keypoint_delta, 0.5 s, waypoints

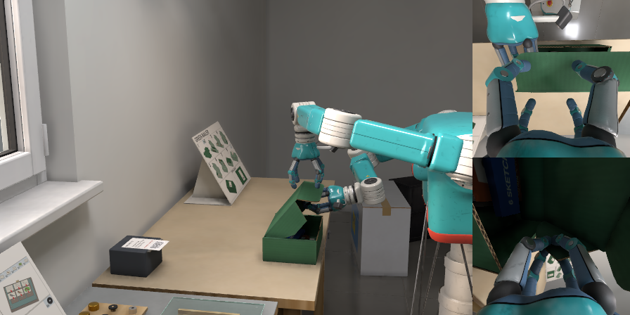R 219 545 1811, -95 24 20, -3 -70 71, 4, tips 0 -8 123, 8 0 124, 0 10 123, -10 0 123. L 213 457 1746, 6 100 -1, 53 -4 -85, 84, tips 0 48 123, 48 0 123, 0 -49 123, -48 0 123. Base. Camera 1410, 0 21 98, 100 1 0

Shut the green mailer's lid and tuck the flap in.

R500500499500519482500481522t500485500i515500498m500512499r488500500 L502514502503500496497500504t500500500i501500500m500500500r500500500 B500500500
